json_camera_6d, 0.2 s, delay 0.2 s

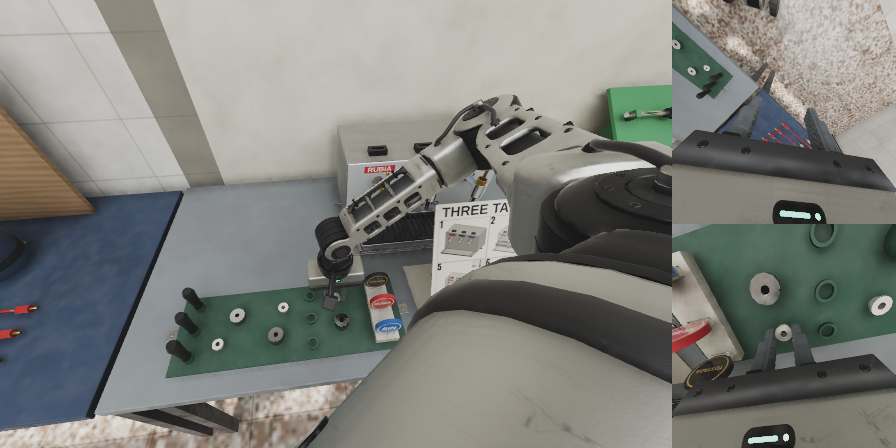R -1 167 619, 0 68 73, -99 9 -8, 22. L -432 193 76, 0 68 74, -75 48 -45, 61. Base. Head -42 47. Camera 1346, 0 -68 -73
{"right": {"position": [-0.001, 0.167, 0.619], "rotation": [0.119, 0.729, -0.674, -0.993, 0.089, -0.080], "gripper": 0.022}, "left": {"position": [-0.432, 0.193, 0.076], "rotation": [0.662, 0.553, -0.507, -0.750, 0.485, -0.450], "gripper": 0.061}, "base": [0.000, 0.000, 0.000], "head": [-0.726, 0.821]}

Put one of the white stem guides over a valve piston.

{"right": {"position": [0.014, 0.098, 0.587], "rotation": [0.119, 0.729, -0.674, -0.993, 0.088, -0.080], "gripper": 0.000}, "left": {"position": [-0.432, 0.193, 0.076], "rotation": [0.662, 0.553, -0.506, -0.750, 0.485, -0.450], "gripper": 0.061}, "base": [0.000, 0.000, 0.000], "head": [-0.723, 0.821]}
